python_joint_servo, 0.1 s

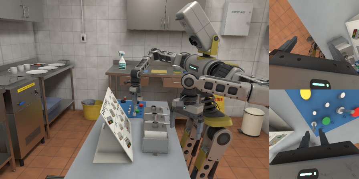R joints 102 58 -124 110 -92 66 80, 404 -277 118, 0 0 -100, -49 -87 0, 31. L joints 124 93 -119 126 -88 95 66, 309 380 233, 1 0 -100, 55 -84 0, 110. Torso joints 466. Base. Camera 629 1033 607, -16 -94 -29, -99 16 2
right.servo_j([1.787, 1.011, -2.166, 1.916, -1.603, 1.146, 1.391])
right.gripper.move(0.031)
left.servo_j([2.173, 1.621, -2.075, 2.192, -1.541, 1.661, 1.159])
left.gripper.move(0.110)
torso.move(0.466)
base.move(0.000, 0.000, 0.000)

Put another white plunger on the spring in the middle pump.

right.servo_j([1.709, 0.984, -2.179, 1.878, -1.653, 1.078, 1.404])
